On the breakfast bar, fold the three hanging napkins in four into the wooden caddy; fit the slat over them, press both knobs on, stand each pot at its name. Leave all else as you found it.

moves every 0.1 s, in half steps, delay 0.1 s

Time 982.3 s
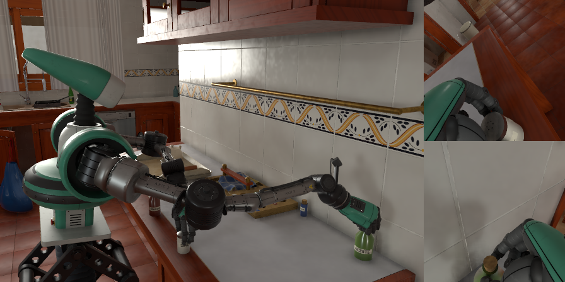C514 R613623490532581548585498447008t515530624i515563625m506544574r490540566l478539560e496590451 L478639499502600497453503588032t515478624i524431625m506431625r490460565l479461559e441590603

Ri504476490m500500497r500500497 Li498513496m499513495r500500497l501500498
Rt503525491i502476490m500500497r500500497l501500497 Lr500500497l501499498
Ri492476489m500500497 Li498513497l501499498
Rt512521492m500500497r500500497 Lr500500497l500500498
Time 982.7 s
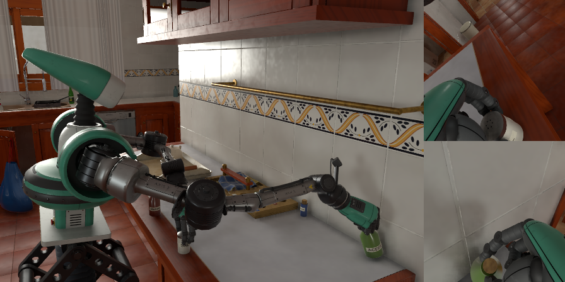C514 R613623490532581548585498447001t509535622i527558625m506544570r490540562l479539556e496590451 L478639499502600497453503588030t515476624i523431625m506431625r490460561l479461556e441590603

Rt516525491i502478490m500500497r500500497l500500498 Ll500500498
R498506501500500504500t516526490i503480491m500500497l500500498
R500502500500500506500t512527489i500478490m500500497r500501498l500501498 Lr499499498l500499498
R500498500499500509500t509518494i494482492m500500497r499501498l500501498
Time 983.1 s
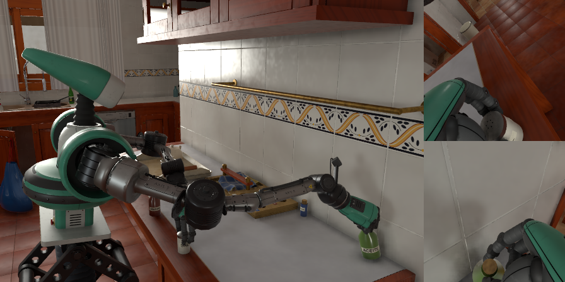C514 R613623490532582548585498447005t514531624i525559625m506544566r491540559l479539553e496590451 L478639499502600497453503588030t515476624i524431625m505431625r491460559l479460553e441590603

R500500500499500509500t508520493
R502496499500500511500t503513496i502489496m500501498r499501499l500501499 Lr500499499l500499499
R502496499500500511500t500514496i502488496
R501496502500500511500t499517495i502486496r500502499l500501499
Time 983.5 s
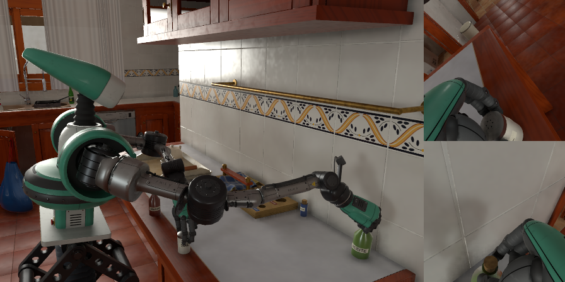C514 R613623489527584548585503447007t521530624i516560625m507544563r490541557l479541552e497588455 L478639499502600497453503588030t515476624i524431625m505431625r490459557l478459552e441590603

R500498500498500511500t500518494i503484495 Lr500499499
R500498500500500511500
R500498500500500511500t501519494i503482494r500501499
Rt502521492i503479492
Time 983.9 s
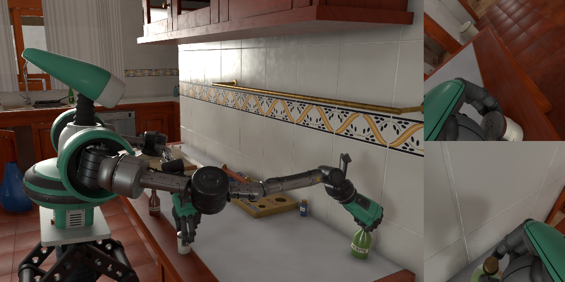C514 R613623490520586547584510447007t519531624i516561625m507545563r490542556l478542551e499584461 L478639499502600497453503588030t515476624i524431625m505431625r490458556l478458551e441590603

R498498501500502504500t502524491i503477490
Rt503525490i504476490
hold
Rt502522492i504480492
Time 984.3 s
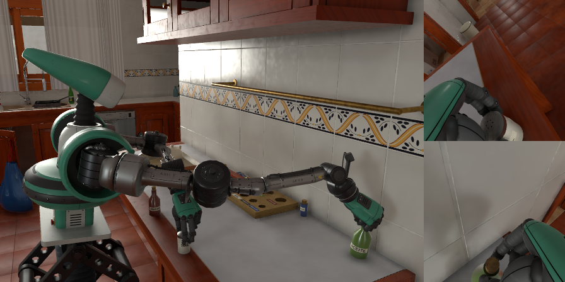C514 R613622490517587547584513447007t518531624i515560625m507545562r490543556l478542551e500582464 L478639499502600497453503588030t515476624i524431625m505431625r490458556l478458551e441590603

R500500500t502524491i504478491
Rt502525490i504477490
Rt501518494i502483494
Rt500511497i500490497
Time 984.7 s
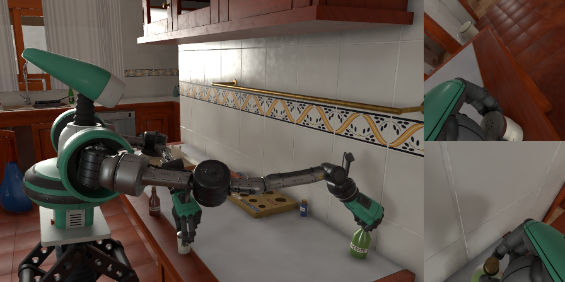C514 R613623490517587547584513447007t518531624i517561625m507545562r490543556l478542551e500582465 L478639499502600497453503588030t515476624i524431625m505431625r490458556l478458551e441590603

Rt501503499i498496498
Rt502500500i499500500
Rt502499500i500501500
R498498501
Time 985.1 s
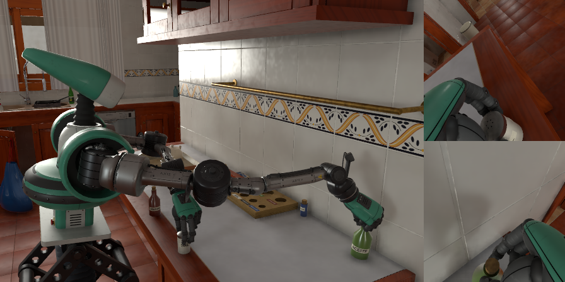C514 R613623490517587547584513447009t517529624i516561625m507545562r490543556l478542551e500582465 L478639499502600497453503588030t515476624i524431625m505431625r490458556l478458551e441590603

R496498501t501500500i500501500
R494500502t501498500i500502500
R494500502t499492500i499509500m500500502r500499502l500499501
R497498503t498497500i499503500
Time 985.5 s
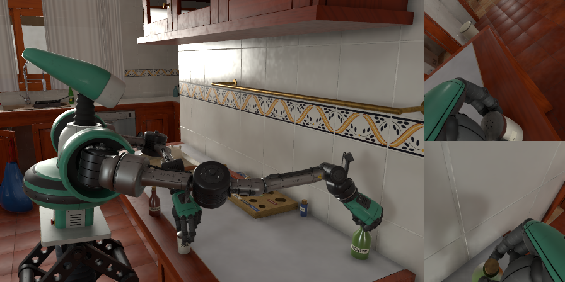C514 R613623490517587547584513447011t518527625i516563626m507545562r490543556l478542551e500582463 L478639499502600497453503588030t515476624i524431625m505431625r490458556l478458551e441590603

R497498503t497493500i499507500m500499507r500498506l501498505
Rt498499500i500502500m500498508r500499504l501499504
Rt499494500i500508500m500499506
Ri500507500m500501504r500500502l500501503
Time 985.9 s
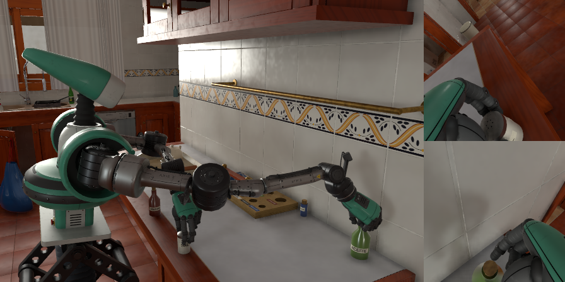C514 R612623491517587547584513447021t515520625i515571626m507543569r490541561l479539555e499583462 L478639499502600497453503588030t515476624i524431625m505431625r490458556l478458551e441590603

R498498501t500496500m500500502l500500503
Rm500500503r500500502l500500503
Rr500500502
Rt500498500i500501500r500500502l500500501
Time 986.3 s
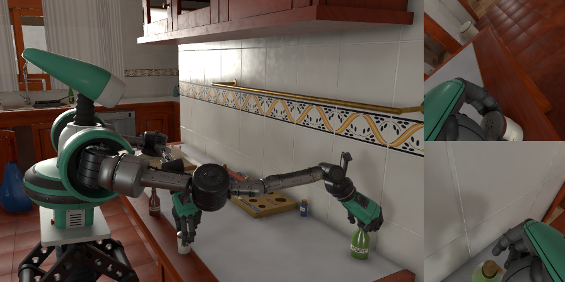C514 R612622491517587547584513447029t515516625i515578626m507543574r490541563l478540558e499583462 L478639499502600497453503588030t515476624i524431625m505431625r490458556l478458551e441590603

Rt500497500i500503500r500500502
Rr500500502l500499501
Li498514496m501512496r500499500
hold
Rl501500500
hold
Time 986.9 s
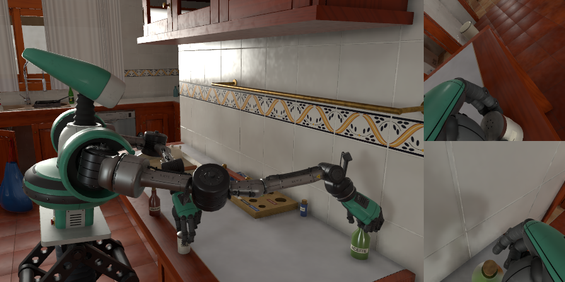C514 R612622491517587547584513447033t515514625i515580626m507543574r490541566l478539560e499583462 L478639499502600497453503588030t515476624i524431625m507431625r490457556l478458551e441590603

hold
R497498497499498498500t500499500i500501500
R493496494499498496500t500497500i500503500
R488490485500498494500t500496500i500503500
R484486480498496490500t500497500
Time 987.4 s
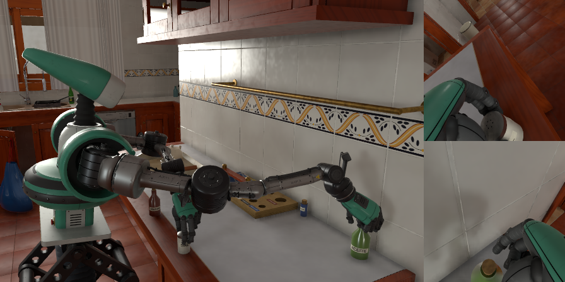C514 R611622490518587547584511447034t515513625i515581626m507543574r490541566l479539559e499584459 L478639499502600497453503588030t515476624i524431625m507431625r490457556l478458551e441590603

R481486477498496488500t500495500i500504500
R479486478500496487500t500497500i500503500
R479484478500496487500t500494500i500506500
R482484481498494488500t500497500i500503500
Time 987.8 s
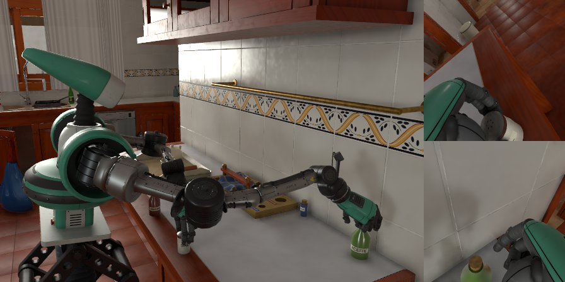C514 R608619486524586546586504449041t515508625i515586626m507543574r490541566l479539559e495588447 L478639499502600497453503588030t515476624i524431625m507431625r490457556l478458551e441590603

R486490486499496492500t500496500i500504500e486496463
R490494491500498496500
R496496495499498498500
hold
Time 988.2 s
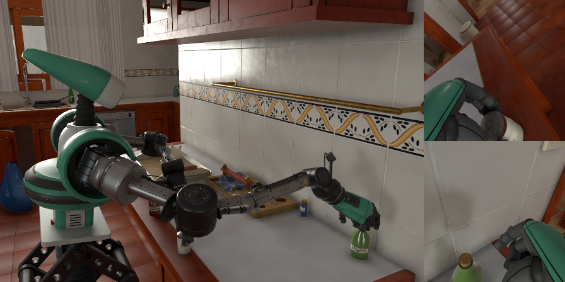C514 R605617482528584546587497451048t515503625i515590626m507543574r490541566l479539559e491588439 L478639499502600497453503588030t515476624i524431625m507431625r490457556l478458551e441590603

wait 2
R498498501i501501500
Rt500496500i503505500m499501511
Rt500491500i505510500m498514535
Rt500487499i506512499m499537547
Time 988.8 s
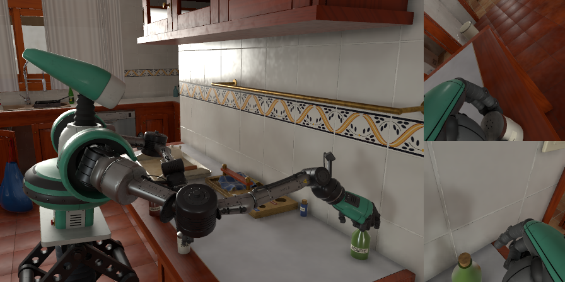C514 R605617482528584546587497452050t515502625i516592626m506543577r490541566l479539559e491588438 L478639499502600497453503588030t515476624i524431625m507431625r490457556l478458551e441590603

Rt500489498i506509498m501558537
Rm502544516
Rm501527502
Rm500512499
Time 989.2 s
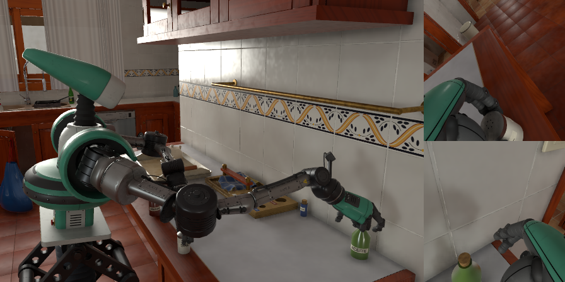C514 R605617482528584546587497452095t515489623i523604624m506595626r490541566l479539559e491588438 L478639499502600497453503588030t515476624i524431625m507431625r490457556l478458551e441590603

hold
Rm500503500 Lt504475492
hold
hold
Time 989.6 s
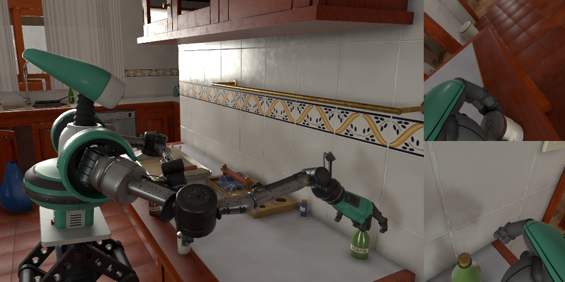C514 R605617482528584546587497452096t515488623i523605624m506606625r490541566l479539559e491588438 L478639499502600497453503588030t515476624i524431625m507431625r490457556l478458551e441590603

hold
hold
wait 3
R501502502t500501501i500500501m500499500
R504508505t500503501i500497501m500496500 Lt501475492m499512496
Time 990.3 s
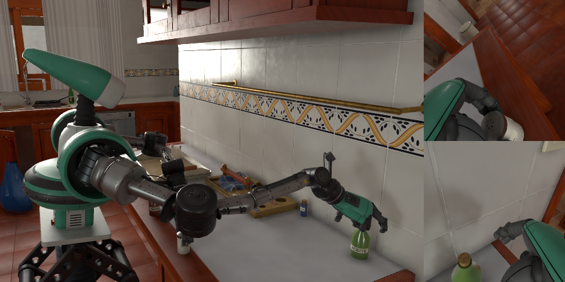C514 R605617482528584546587497452096t515488623i523605624m506606625r490541566l479539559e491588438 L478639499502600497453503588030t517476624i524431625m507431625r490457556l478458551e441590603

R505516509
R507520512t500502501i500495501m500498500
R509522512t500503501i500497501
R509522512t500508502i500496501m500497500r500500499l500500499
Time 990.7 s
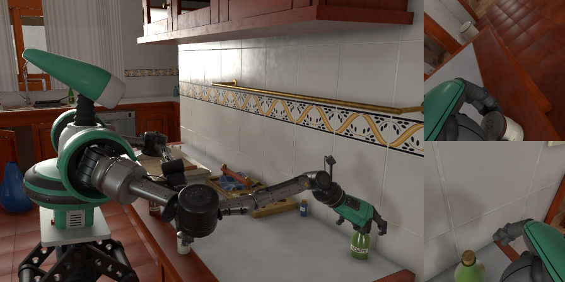C514 R606621484528584546587497452096t515491624i523601625m506603625r490541566l479539559e492589440 L478639499502600497453503588030t516476624i524431625m506431625r490457556l478458551e441590603

R508522510t500502500i500497500m500498500r500499500l500500501
R506520511t500503500i500496500m500495500l500500501
R507518512t500501499m500495500r500500501
R506518511t500503500i500497500m500495500
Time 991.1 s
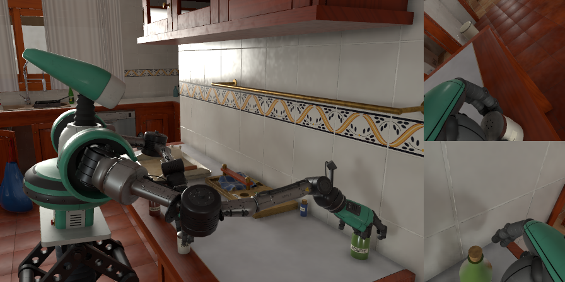C514 R608625487528584546588497452087t515496625i523597626m506599625r490540566l479539560e493591444 L478639499502600497453503588030t516476624i524431625m506431625r490457556l478458551e441590603

R506516511t500501500i501500500m500499500l500500499
R505516509t500509501i500495500m500496500r500500498l500500498
R505516509t500503500i500498500r499500500l500500499
R505516509t500506500i500498500m500496500r500500499
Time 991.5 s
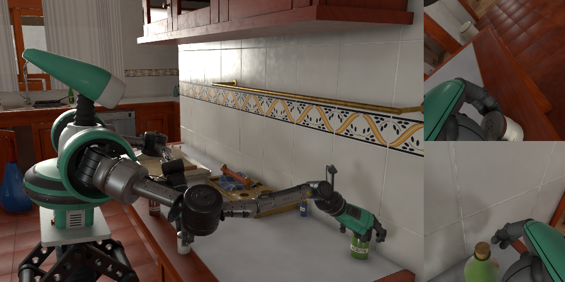C514 R609629489528584546587497452077t515501625i524593626m506595625r490540565l479539559e494592447 L478639499502600497453503588030t516476624i524431625m506431625r490457556l478458551e441590603

R505514507t500498499r500500501l500500501
R503512507t500501500i500499500m500498500
R503512507t500509500i500494500m500494500r500500499l500500499
R503512507t500502500i500497500m500498500r499500500l501500500
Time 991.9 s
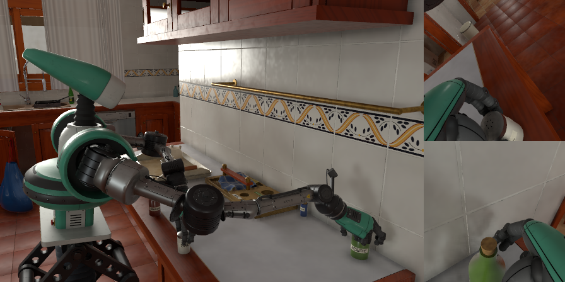C514 R610632490528584546587497452074t515503625i524592626m506591625r490540566l478539560e495593450 L478639499502600497453503588030t516476624i524431625m506431625r490457556l478458551e441590603

R504508505t500505500m500497500r500500499
R501504504t500496500m500501500r500500501l500500501
hold
hold
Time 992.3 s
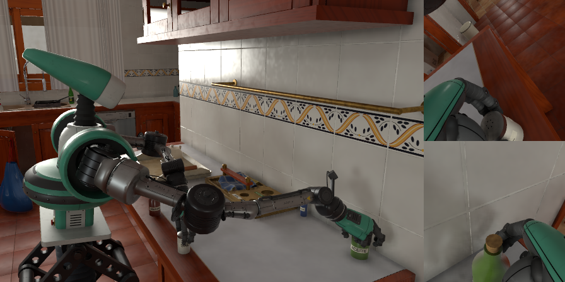C514 R611634491528584546587497452067t515506625i524589626m506588625r490540566l479539560e495593452 L478639499502600497453503588030t516476624i524431625m506431625r490457556l478458551e441590603

hold
R500500500
hold
Rt500500499i500499500m500499500
Rt500501500i500500499
Rt500508500i500497500m500495500r500500498l501500498
Rt500502500i500501500m500499500r500500499l501500500
Rt500507500i500497501m500497500r500500499l501500499
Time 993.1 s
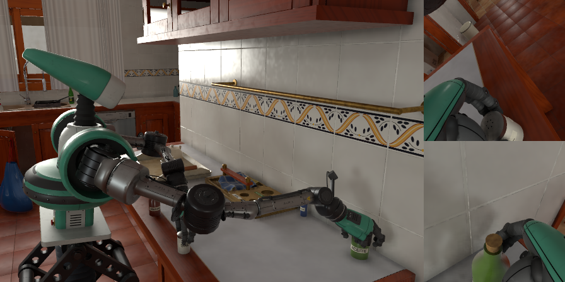C514 R611634491528584546587497451064t515508625i524588625m506586625r490540565l479539559e495593452 L478639499502600497453503588030t516476624i524431625m506431625r490457556l478458551e441590603

Rt500500499i500498500m500498500r500500501l500500501
Rt500503500i500496500m500495500
Rt500504500m500495500
Ri500496500m500495500
Rt500504500i500496500m500495500
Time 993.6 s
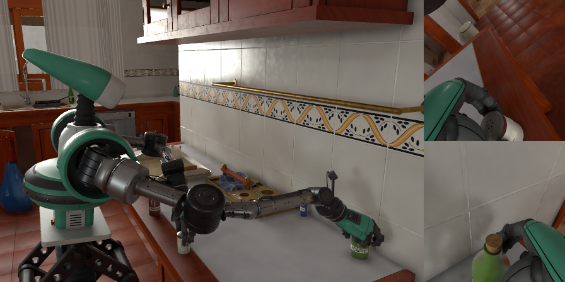C514 R611634491528584546587497451056t515511624i524585626m506582625r490540566l479539560e495593452 L478639499502600497453503588030t516476624i524431625m506431625r490457556l478458551e441590603

Rt500504500i500496500m500495500
Ri500496500m501500500
R498498501t500499500i500495500
Ri500495500
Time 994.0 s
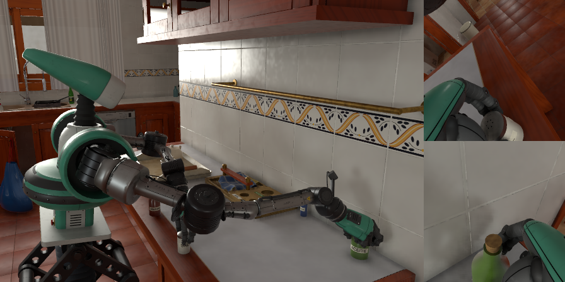C514 R611634491528584546587497451048t515515625i524579626m506579626r490540566l479539560e495593452 L478639499502600497453503588030t516476624i524431625m506431625r490457556l478458551e441590603

Rt500503500i500499500m500498500
Rt501512499i500496499m499494499r500500498l500500498
Rt501519497i499492499m499491498r500500497l501500497
Rt501521496i499490498m500490497
Rt501521496i499488498m500489497r500500497l501501497
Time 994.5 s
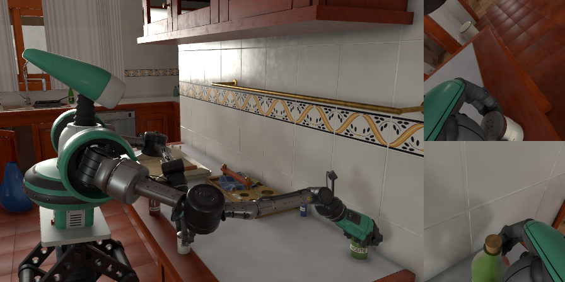C514 R611634491528585546587497452045t515517624i524577626m506577625r490540564l479539557e495593452 L478639499502600497453503588030t516476624i524431625m506431625r490457556l478458551e441590603

Rr500500497
Rl500500498
Rr500500497l500500498
hold
Rm500490498r500501497l500501498
R500496500 L500496500
R498492501 L500490500
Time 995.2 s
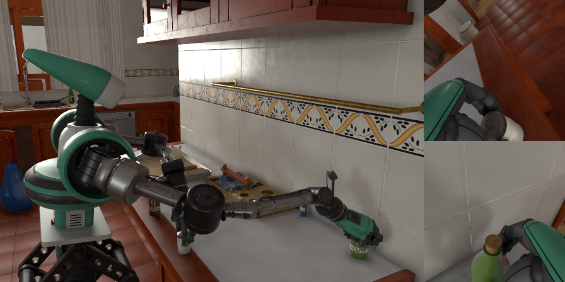C514 R611634491528584546587497451045t515517625i524577625m506577625r490540559l479540553e495593452 L478639499502600497453503588030t516476624i524431625m506431625r490457556l478458551e441590603

R497484499r500501498l500501498 L500482500
R497476499 L497474499
R497472499 L497470499
R496470500r499502499 L499468503
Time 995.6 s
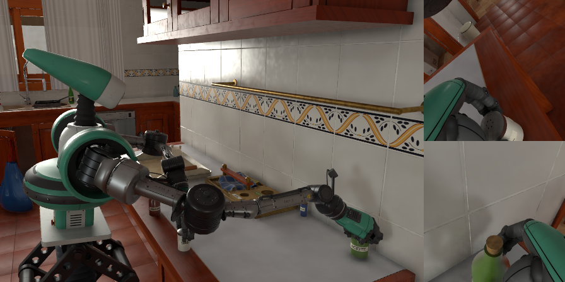C514 R611632491528585546587497451045t514517625i524577625m506577625r490541556l478541551e495593451 L479636499502600497453503588030t516476624i524431625m506431625r490457556l478458551e442589603

R491470499 L502468510500498500500
R490472502 L503468514500496500500e498478511
R492482501 L502480510
L500492504500498500500
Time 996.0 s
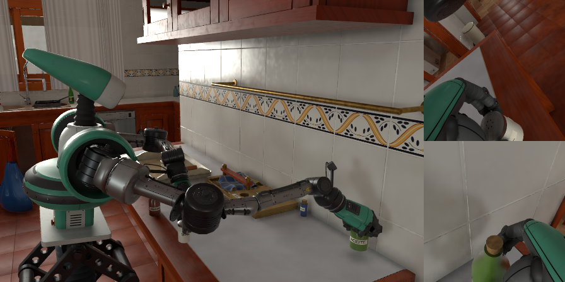C514 R610626491528585546587497451045t514517625i524577625m506577625r490543556l478542551e495591449 L479630501502600497452503588030t516476624i524431625m506431625r490457556l478458551e442585604

hold
hold
R488484507500498500500 L505484526500494500500
R475470514 L509468552499486498500
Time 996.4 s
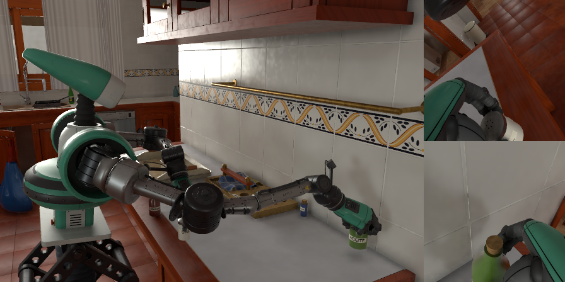C514 R609625491528585546587497451045t514517625i524577625m506577625r490543556l478542551e495591448 L479629501502600497451503587030t516476624i524431625m506431625r490457556l478458551e442584605

R468464518500498500500 L511460570497482499500
R467470525500496500500t503521495 L512464577497480499500
R468480529 L515470580497480499500
R471488532500496500500e498494488 L514476578500480500500
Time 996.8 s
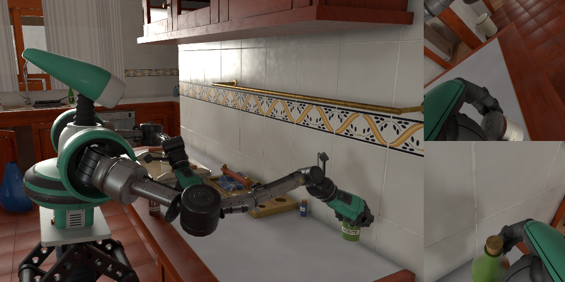C514 R604620495527585546588497453045t514517624i524577625m506577625r490543556l478542551e493591444 L482622514503600496441505581030t516476624i524431625m506431625r490457556l478458551e436582615

R471492536498496501500 L517478579500480500500
R470492545500494500500 L519480585499480498500e453486545
R466494553501494502500 L521480590499480498500e447486547
R465494560501494502500 L520480595499480498500e446488544
